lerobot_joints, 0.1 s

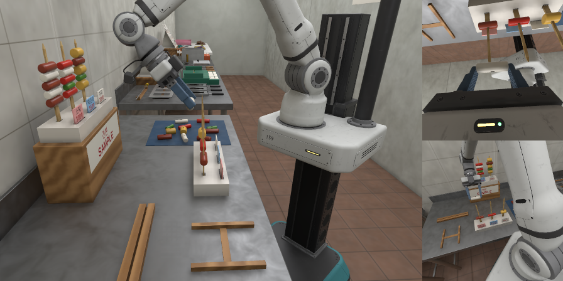R joints 22 29 98 12 90 15, 458 -109 260, -48 42 -77, -66 -75 0, 61. Torso joints 532. Base. Camera 908 454 451, -63 -67 -39, -73 68 1
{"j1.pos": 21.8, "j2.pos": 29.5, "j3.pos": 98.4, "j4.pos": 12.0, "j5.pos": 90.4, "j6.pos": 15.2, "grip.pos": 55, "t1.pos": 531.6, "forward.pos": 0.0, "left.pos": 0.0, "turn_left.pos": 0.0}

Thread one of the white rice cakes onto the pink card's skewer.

{"j1.pos": 20.7, "j2.pos": 29.5, "j3.pos": 97.9, "j4.pos": 12.1, "j5.pos": 90.7, "j6.pos": 15.1, "grip.pos": 48, "t1.pos": 531.7, "forward.pos": -0.1, "left.pos": 0.0, "turn_left.pos": 0.0}
